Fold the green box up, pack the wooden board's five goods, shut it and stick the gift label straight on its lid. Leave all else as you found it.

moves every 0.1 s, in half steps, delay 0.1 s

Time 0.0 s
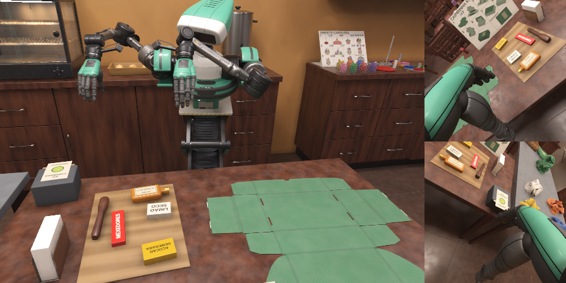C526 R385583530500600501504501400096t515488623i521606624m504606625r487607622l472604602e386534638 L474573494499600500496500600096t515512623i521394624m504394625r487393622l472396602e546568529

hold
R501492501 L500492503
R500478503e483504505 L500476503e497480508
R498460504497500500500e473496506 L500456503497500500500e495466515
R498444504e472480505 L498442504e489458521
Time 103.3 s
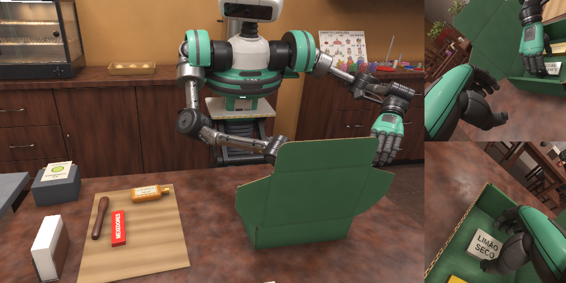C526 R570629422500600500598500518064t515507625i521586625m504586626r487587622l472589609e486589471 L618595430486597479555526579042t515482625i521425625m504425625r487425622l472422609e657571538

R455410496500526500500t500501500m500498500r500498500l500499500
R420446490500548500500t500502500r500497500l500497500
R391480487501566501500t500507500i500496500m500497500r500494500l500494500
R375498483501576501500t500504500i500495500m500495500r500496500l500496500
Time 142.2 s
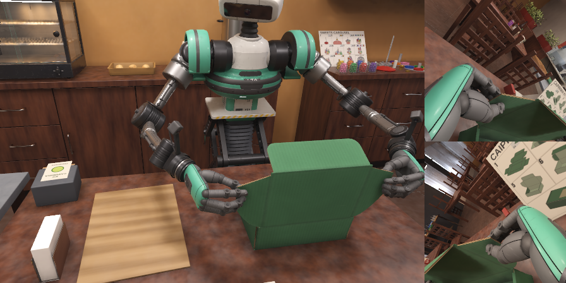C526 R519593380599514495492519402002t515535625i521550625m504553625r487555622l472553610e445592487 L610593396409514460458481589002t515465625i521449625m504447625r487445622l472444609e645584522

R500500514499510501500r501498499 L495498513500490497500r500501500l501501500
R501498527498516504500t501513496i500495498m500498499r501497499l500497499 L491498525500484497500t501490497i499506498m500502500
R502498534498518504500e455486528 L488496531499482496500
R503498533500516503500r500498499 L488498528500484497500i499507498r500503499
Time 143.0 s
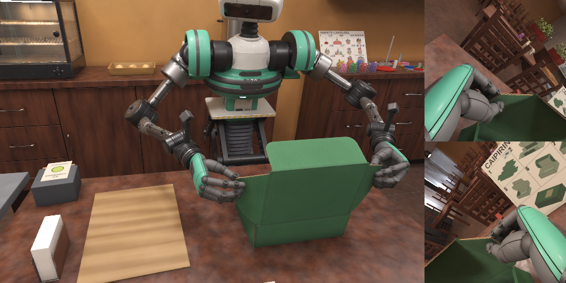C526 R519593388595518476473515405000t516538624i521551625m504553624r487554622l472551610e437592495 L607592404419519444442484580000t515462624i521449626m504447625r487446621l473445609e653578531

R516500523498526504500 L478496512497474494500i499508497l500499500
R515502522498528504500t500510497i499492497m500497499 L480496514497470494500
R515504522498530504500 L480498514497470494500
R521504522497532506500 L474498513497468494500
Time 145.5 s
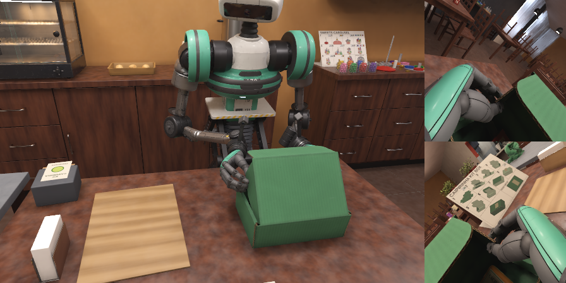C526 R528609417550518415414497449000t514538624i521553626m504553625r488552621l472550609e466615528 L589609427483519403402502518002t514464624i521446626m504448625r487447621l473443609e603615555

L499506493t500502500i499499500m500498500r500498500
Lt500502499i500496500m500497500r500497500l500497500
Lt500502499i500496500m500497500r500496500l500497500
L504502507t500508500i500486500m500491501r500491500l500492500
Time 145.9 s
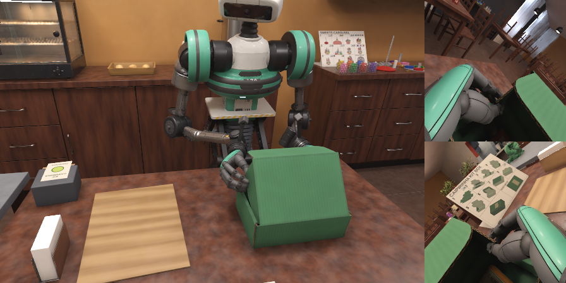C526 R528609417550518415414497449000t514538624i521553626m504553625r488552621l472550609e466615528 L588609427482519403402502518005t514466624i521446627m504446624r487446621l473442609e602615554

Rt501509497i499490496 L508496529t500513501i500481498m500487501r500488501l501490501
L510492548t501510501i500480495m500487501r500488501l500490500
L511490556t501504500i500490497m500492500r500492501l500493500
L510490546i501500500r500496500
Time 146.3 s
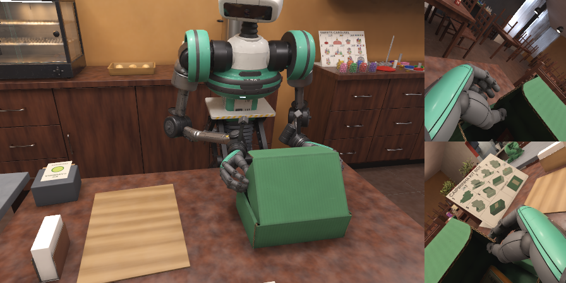C526 R528609417550518415414497449000t515538624i522553626m504553625r488552621l472550609e466615528 L589608433482520404402502519033t515477625i521426624m504432625r487432622l473430609e604614560

L506496524i500505502
hold
hold
Li500501500
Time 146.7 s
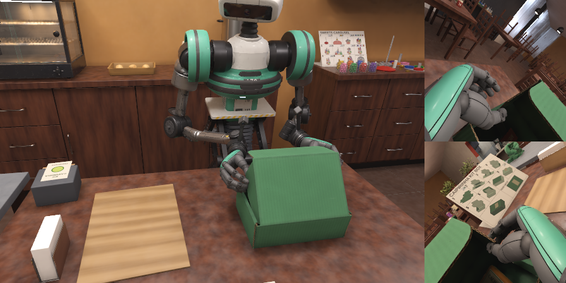C526 R528609417550518415414497449000t515538624i522553626m504553625r488552621l472550609e466615528 L590607438482520404402502519032t515477624i521430626m504430625r487430621l473428609e605613566

hold
hold
L501500499
hold
Rt502509497
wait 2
L532488484504508477500t500504500i500496500m500496500r500496500l500495500e547490489
L562474469508518454500t500503500i500497500m500497500r500497500l500497500e593476479
Rt501508497i498489495 L578464460512524440500t500507500i500493500m500493500r500493500l500493500e617462472
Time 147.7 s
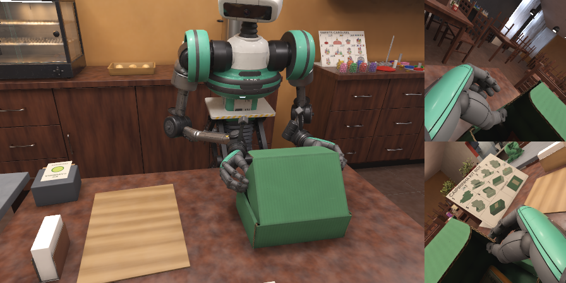C526 R527609417550519415414498449000t515538624i522553626m504553625r488552621l472550609e466615528 L594606436481523405403512522035t515478624i521428625m504428625r487428621l473426609e608612565

L568460461515526440500t500502500i500498500m500498500r500498500l500498500e616452468
L544448462520524443500t500505500i500495500m500495500r500494500l500494500e609444452
L514434462529522446500e597440431
L488422461534520449500l500497500e578442408
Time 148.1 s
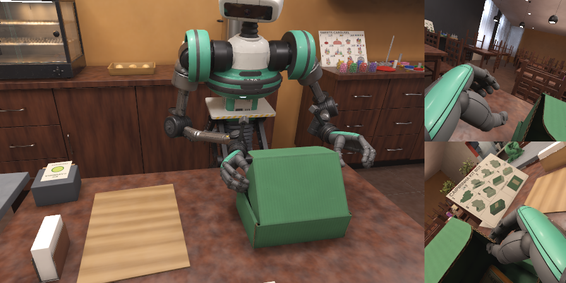C526 R528609417550519415414497449000t515537624i520552625m504552625r488552621l472550609e466615528 L606597428479543412421545542045t515483624i521423626m504423625r487422622l473420609e631603557

L473418462540518449500e554448388
L460420466542518452500t500501500e528454375
L447430470547520456500e501460367
L427454478551522466500e474468365
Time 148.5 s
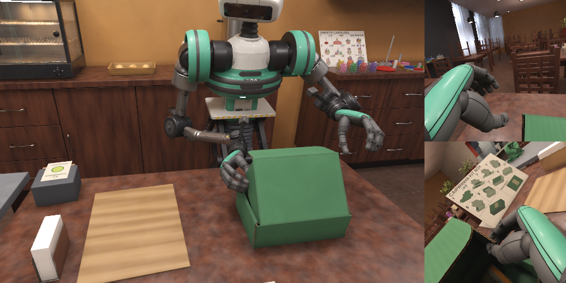C526 R528609417550519415414497449000t515537624i520552625m504552625r488552621l472550609e466615528 L600582421489571431445553564049t515485624i521421625m504421625r487420621l473418609e643592536

L408476487555524473500
L395494494557526479500
L388502495559526483500
L387508497558524486500
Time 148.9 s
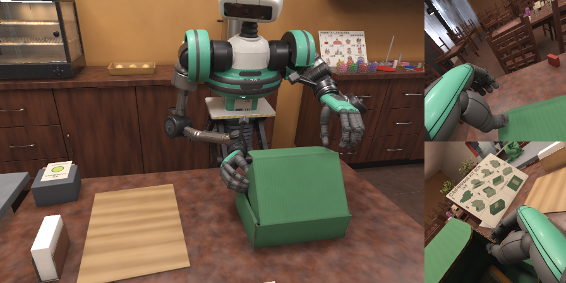C526 R528609417550519415414497449000t515537624i520552625m504552625r488552621l472550609e466615528 L581579420495594465466531589049t515485624i521421625m504421625r487420621l473418609e635587509

L393514497557524488500
L422528499541518491500
L458544502523510495500
L487554501e497512506
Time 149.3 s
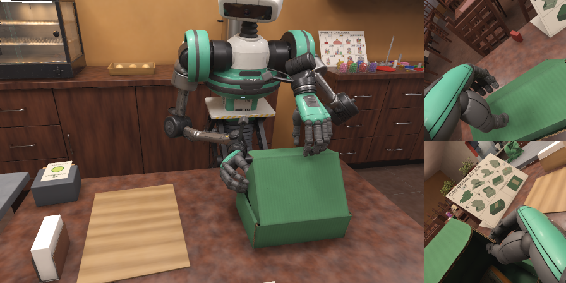C526 R528609417550519415414498449000t515537624i520552625m504552625r488552621l472550609e466615528 L562584421500600500481500598049t515485624i521421625m504421625r487420621l473418609e616580490

R503502500 L497552500
L503534500500500500500
Ri500491497m500498499
hold
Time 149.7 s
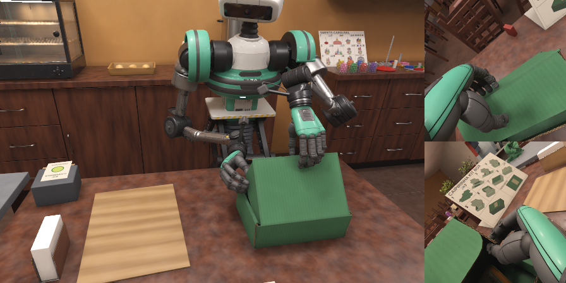C526 R528610417550519416414498449000t515537624i520552625m504552625r488552621l472550609e466615528 L561592421500600501482499598051t515486624i521420625m504420625r487420621l473418609e616583491

hold
R504498496t501507498i499493497 Lm501501500
R504498493t500502500i500498499m500499500 Li500501500
Rt500499500i500501500m500501500r500501500l500501500
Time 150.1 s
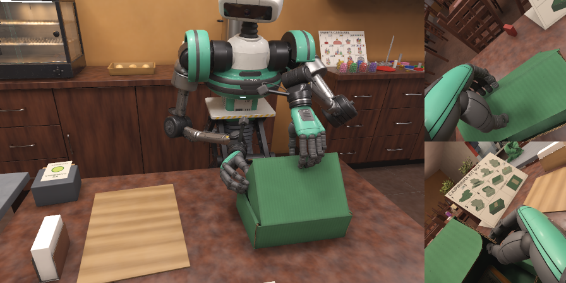C526 R528610416550519416414498449000t515537624i521552625m504552625r488552621l472550609e466615528 L561592421500600501482499598051t515486624i521420625m504420625r487420621l473418609e616583491

Rt500499500i500502500m500502500r500502500l500502500
Rt500498500i500502500m500503500r500503500l500503500 Lt500499500i500502500
R500498503t500498500i500502500m500503500r500503500l500503500 Lm500502500
R488494522t500494500i500507500m500507500r500507500l499507500 L500502500
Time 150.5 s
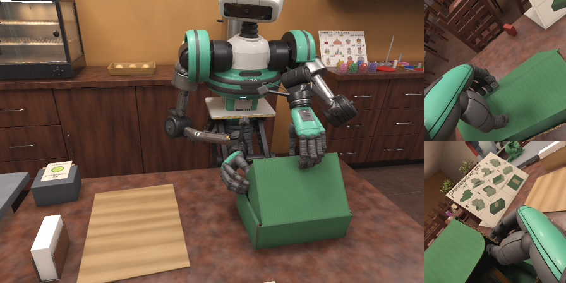C526 R528610416550519416414498448005t514535624i521555626m504554625r488554621l473552609e466615527 L561592421500600501482499598051t515486624i521420625m504420625r487420621l473418609e616583492

R470490542500498503500t501489500i500512499m500512500r500509500l500516500
R452482537495492515500t501489500i500515500m500513501r500514501l499514500
R440478515488484531500t501494500i500510500
R432474489482478542500t500498499l500507500e389452487 Lt501498501
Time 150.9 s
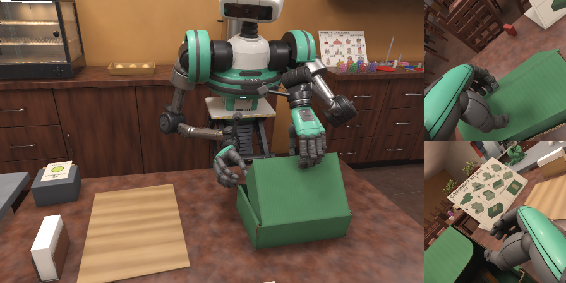C526 R521607422552521417417491445029t515524624i521568625m504567625r488566621l472566609e459613533 L561592421500600501482499598051t515486624i521421626m504421625r487420621l473418609e616583492

R431474474480474549500t500501500i501500500r500501500e385438471 L500504500497500500500m499501500
R436474461483474555500t500499500i500501500m500501500r500501500l501504500e394430460 L498514507490500498500t501497500
R443476454487476559500m500502500r500502500l501503500e408428452 L498526516480500497500
R455474446495482562500e424428440 L497532520473500495500
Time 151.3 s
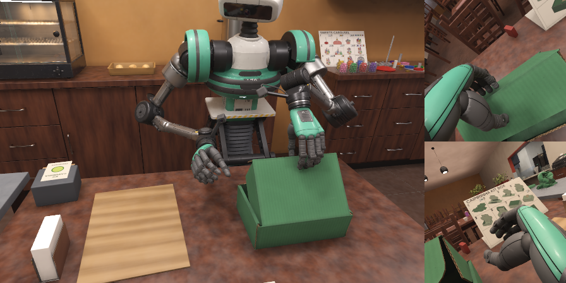C526 R508603417557531424438456435032t515523624i521570625m504570626r488570622l472572609e437601528 L561593422501600497482503598050t515486625i521421625m504421625r487420621l473418609e617584493

R465476442499486564500t500498500i500502500m500502500r500502500l500502500e440428430 L497536520470500495500
R472476438502490564500i500501500e453426426 L498544518468500495500
R476480437505492564500t500498500i500502500m500502500r500502500l500502500 L498554518465500495500m501500500
R476478437505492564500 L498554516468500495500
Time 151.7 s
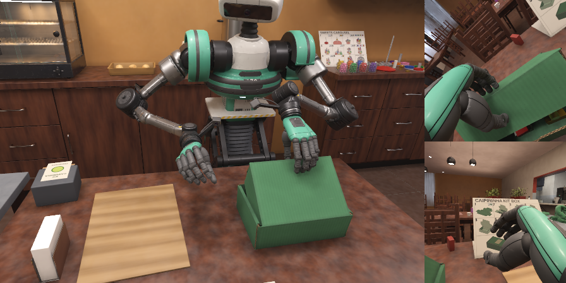C526 R501600405545554429469434431036t515522624i521572625m504572626r487573622l473574609e424587514 L561601425505597475482525595050t515486625i521421625m503421625r487420621l473418609e622589500

R476480437507492565500t500498500i500502500m500502500r500502500l500502500 L498548513470500495500
R476482437507492565500 L498540510473500495500i501501500
R479484440507492560500 L498536510475500496500i501501499
R486490461503494538500 L497534514475500496500
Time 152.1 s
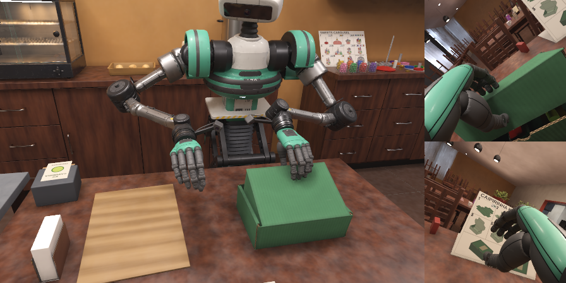C526 R495597392520572433505431428039t515520624i521574625m504574626r487575622l473576609e421575501 L560609427509590456484544588050t515486625i521421625m504421625r487420621l473418609e626594509

R495494486501498516500 L497532517475500496500t500496500
L497520514482500498500
Lm500501499
hold
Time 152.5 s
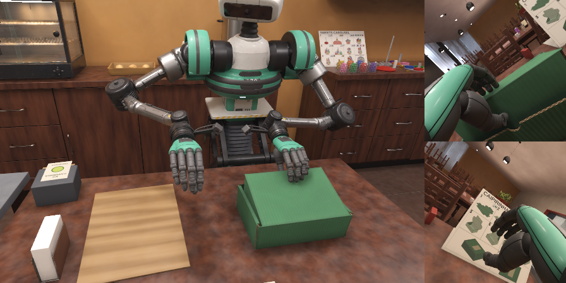C526 R493596389512574434514433427040t515520624i521574625m504574626r487575622l473576609e421572497 L560614429511582444485557581050t515485625i522421625m504420626r487420621l473418609e627597514

L501502499t500498499i499501500
Li499501501m499501500
hold
L496500498507500502500t501498500
L486498494520500503500e484496477
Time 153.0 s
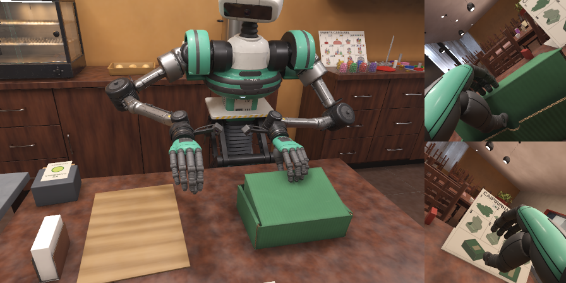C526 R493596389512574434514433427040t515520624i521574625m504574626r487575622l473576609e421572497 L560614429511582444485557581050t515485624i521420625m504420625r487420621l473418609e628597515

L479498492530500505500m500502500e474494467
L473496492535500505500i500502500
L479500495539500507500i500502500m501502500
L489502497549500509500
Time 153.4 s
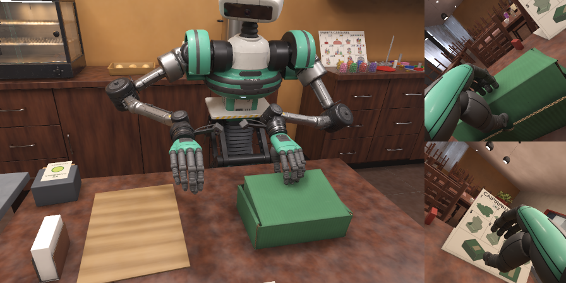C526 R493596389512574434514433427040t515520624i521574625m504574626r487575622l473576609e421572497 L555614429507592463483538591049t515485624i521421626m503420625r487420621l473418609e623596509

R500500500 L497508500553500510500t500501500m501502500
L499512499552500509500
L499518499544500508500e478490474
L500524500534500507500m500502500
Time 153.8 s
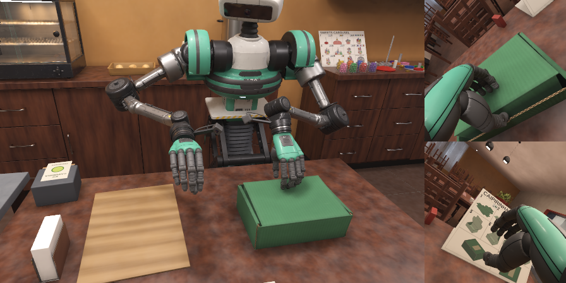C526 R493596389512574434514433427040t515520624i521574625m504574626r487575622l473576609e421572497 L554616430501600498481503598048t515484624i521421626m504422625r487420621l473418609e617595503

L500520500521502505500m500499500
L500512500510500502500
hold
Li501501500
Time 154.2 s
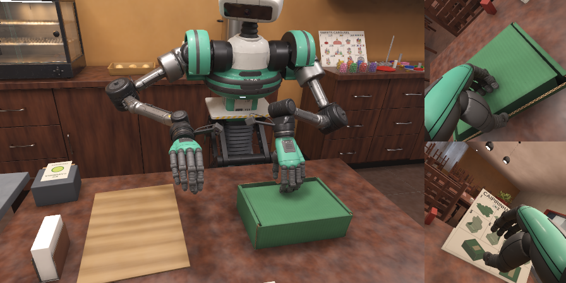C526 R493596389512574434514433427040t515520624i521574625m504574626r487575622l473576609e421572497 L554618430498600510481490598049t515485624i520421625m504421625r487420621l473418609e614594500

hold
hold
L501472501503502500500
L506440500503506500500t500498500i500503500m500503500r500503500l500503500
L527430491496520501500t500497500i500502500m500501500
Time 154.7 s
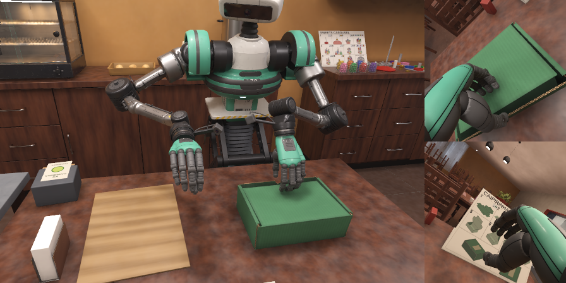C526 R493596389512574434514433427040t515520624i521574625m504574626r487575622l473576609e421572497 L554615430498599511482489598048t515485624i521422625m504421625r487420621l473418609e614594500

L549450484491536503500t500492500i500503500m500502500r500506500l500505500
L569474479490548504500t500496500i500503500m500504500r500504500
L574486477491552505500i500502500m500501500r500506500l500505500
L574494477489554505500t500495499i500505499m500503499l500504500
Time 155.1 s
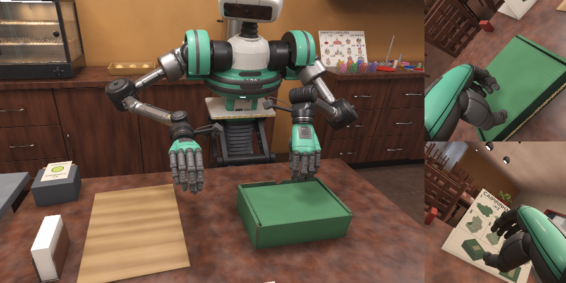C526 R493596389513574434514433427040t515520624i521574625m504574626r487575622l473576609e421572497 L563606427499600506504494600040t515479624i521425625m504424625r487425622l472423609e623590501

L573494475489554505500t500497500i500504500m500504500r500504500l500504500
L573494475489552505500i500504500r500504500l500505500
L573494475489552505500t500498501i500503501m500506501r500505500l500505500
L574494477489552505500i500504500r500505500l500505500
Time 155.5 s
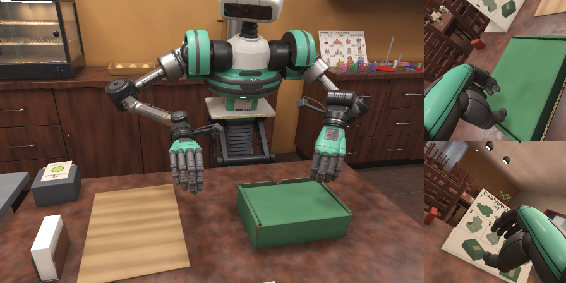C526 R493596389513574434514433427040t515520624i521574625m504574626r487575622l473576609e421572497 L579605422496600499545503589032t515476624i521430625m504429625r487431622l472429609e635586509

L576494475489554505500t500495500i500505500m500507500r500505500l500505500
L574492474489554505500i500506500r500505500l500505500
L569494477489550505500t499495500i500505500m500505500
L543496487493532504500t499496500i500504500m500504500
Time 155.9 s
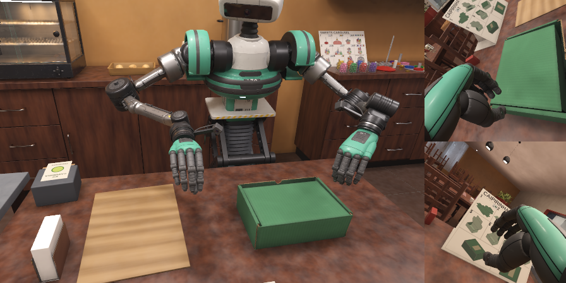C526 R493596389512574434514433427040t515520624i521574625m504574626r487575622l473576609e421572497 L594603416491599493575511566021t516472624i521436626m504436625r487438622l472436609e640582511

L517498495t500496500
L500500500500502500500t500497499i500503499
Lt501493498i500505499m500502499
Lt500499500i500501500m500501500
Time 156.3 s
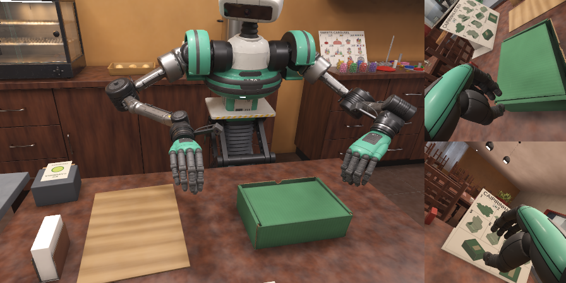C526 R493596389512574434514433427040t515520624i521574625m504574626r487575622l473576609e421572497 L598603415489599492581514558013t515467624i521440625m504439625r487439622l472437609e640581509

R499498499 Lt500497500i500501500m500501500
R492496494501502501500 Lt500494498i500502499m500502499
R481490488501506504500 Lt500502500i500498500m500499500
R468486483500510506500e501504501 Lt500504501
